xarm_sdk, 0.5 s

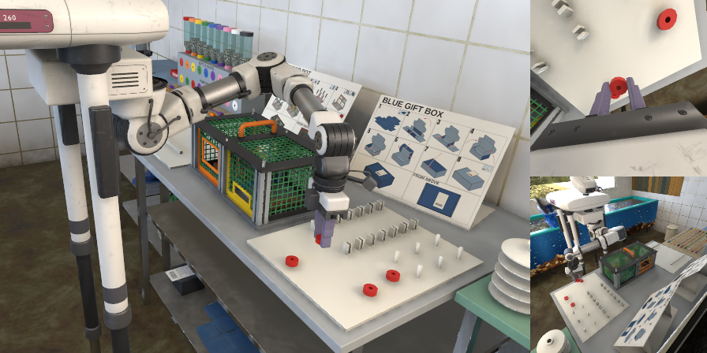R 512 -355 890, 1 -1 -100, -32 -95 0, 29. Base. Camera -86 -980 1405, 52 75 -41, 83 -55 6
arm.set_servo_cartesian([512.3, -354.9, 890.3, 179.8, -0.5, -18.4])
arm.set_gripper_position(221)
base.move(0.0, 0.0, 0.0)

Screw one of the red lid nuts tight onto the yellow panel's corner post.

arm.set_servo_cartesian([506.8, -255.4, 964.4, 180.1, 0.2, 17.3])
arm.set_gripper_position(0)
base.move(0.0, -0.1, 0.0)
